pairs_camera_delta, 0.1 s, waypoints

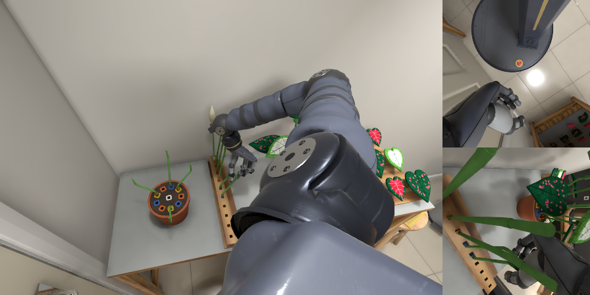R 70 113 787, -10 98 19, 84 -2 54, 10, tips 15 12 125, 21 41 116, 5 35 96, -9 33 67, -20 34 63. L -51 1000 507, 22 97 -7, 9 -9 -99, 21, tips 15 -29 124, 21 -64 125, 4 -65 125, -12 -65 122, -28 -67 109. Base. Head -56 49. Camera 1635, 0 -66 -75

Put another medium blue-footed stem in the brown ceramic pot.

R: position x=+0 y=+0 z=+0 rotation rx=+0.1 ry=+0.0 rz=+0.0 grip=-1 thumb thumb_x=+0 thumb_y=+0 thumb_z=+0 middle middle_x=+0 middle_y=+0 middle_z=+0 ring ring_x=-1 ring_y=+0 ring_z=+0 little little_x=+1 little_y=+0 little_z=+0 | L: position x=-1 y=+0 z=+0 rotation rx=+0.0 ry=+0.3 rz=+0.4 grip=+1 thumb thumb_x=+0 thumb_y=+0 thumb_z=+0 index index_x=+0 index_y=+0 index_z=+0 middle middle_x=+0 middle_y=+0 middle_z=+1 little little_x=+0 little_y=+0 little_z=+0 | base forward=+0 left=+0 turn_left=+0.0 | head pan=+0.7 tilt=-0.3
